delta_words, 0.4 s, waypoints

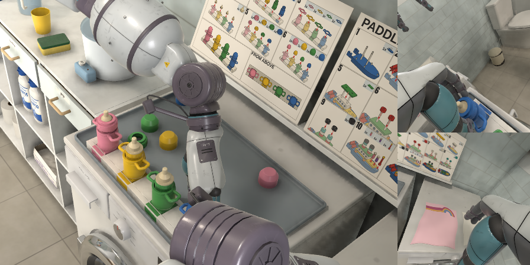R 160 608 327, 1 100 0, 97 -1 26, 119, tips 21 -14 152, 30 130 154, 6 130 154. L 50 792 668, 1 100 0, -26 0 97, 47, tips 21 -24 153, 33 -91 154, 9 -92 154. Camera 912, 4 66 75, 100 -6 0

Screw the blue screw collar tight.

R right 0i500500500m500500500 L down 2 cw 24 close 20t501482497i499509499m500508498
